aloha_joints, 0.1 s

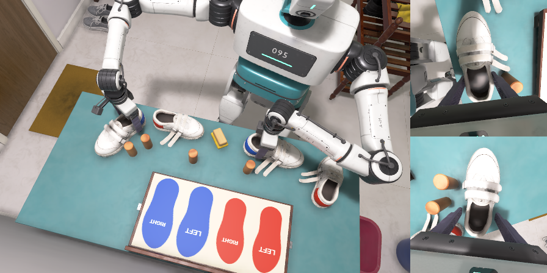R joints 88 71 -95 97 -91 84 -138, 447 -414 50, 0 0 -100, -27 -96 0, 99. L joints 78 30 -87 129 80 -94 -158, 300 80 50, 0 0 -100, 97 23 0, 76. Torso joints 304. Base. Camera 743 40 961, -38 -16 -91, -47 88 3
[1.365, 0.527, -1.525, 2.248, 1.396, -1.637, -2.766, 0.60, 1.541, 1.233, -1.657, 1.688, -1.596, 1.461, -2.414, 0.77, 0.304, 0.000, 0.000, 0.000]

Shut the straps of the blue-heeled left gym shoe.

[1.438, 0.527, -1.434, 2.259, 1.521, -1.689, -2.712, 0.52, 1.610, 1.241, -1.603, 1.696, -1.557, 1.573, -2.412, 0.77, 0.304, 0.000, 0.000, 0.000]
